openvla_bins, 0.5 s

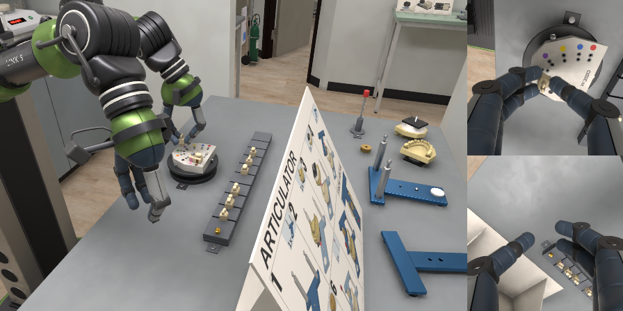R -126 71 504, -3 84 55, -62 -44 64, 23, tips 0 -21 146, 12 20 147, -12 20 146. L -120 -43 813, -7 84 53, 98 15 -12, 8, tips 0 13 145, 12 -12 147, -12 -13 146. Base. Camera 500, 2 -84 -54

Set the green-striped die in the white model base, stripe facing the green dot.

128 128 128 128 128 128 47 128 128 128 128 128 128 128 128 128 127 135 133 128 128 128 0 128 128 128 128 128 128 128 129 128 128 128 128
